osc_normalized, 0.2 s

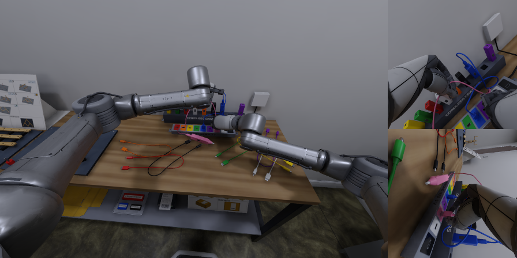R 717 -78 61, 75 4 -66, 1 100 8, 5, tips 16 36 134, 18 66 135, 7 49 67, -11 46 60. L 764 -26 166, 17 -4 -98, -95 26 -17, 0, tips 19 -46 122, 20 -56 124, 7 -48 68, -11 -47 60. Base. Head 4 42. Camera 139 5 556, 74 6 -68, 7 -100 0

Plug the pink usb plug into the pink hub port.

[0.000, 0.000, 0.000, 0.000, 0.000, 0.000, 0.89, -0.002, -0.009, 0.001, 0.000, 0.000, 0.000, 0.000, 0.000, 0.000, 0.000, 0.000, 0.000, 0.000, 0.000, 0.000, 0.000, 0.000, 0.000, 1.00, 0.000, 0.000, 0.000, 0.000, 0.000, 0.000, 0.000, 0.000, 0.000, 0.000, 0.000, 0.000, 0.000, 0.000, 0.000, 0.000, 0.000]
